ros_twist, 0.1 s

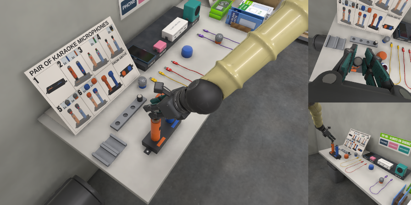R 755 133 213, 64 10 -76, 14 -99 0, 24. Base. Camera 427 439 815, 45 -42 -79, -67 -74 1

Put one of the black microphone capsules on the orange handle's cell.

twist: {linear: {x: -0.004, y: 0.002, z: -0.044}, angular: {x: 0.00, y: 0.00, z: 0.00}}
gripper: {position: 0.000}
cmd_vel: {linear: {x: 0.000, y: 0.000}, angular: {z: 0.00}}
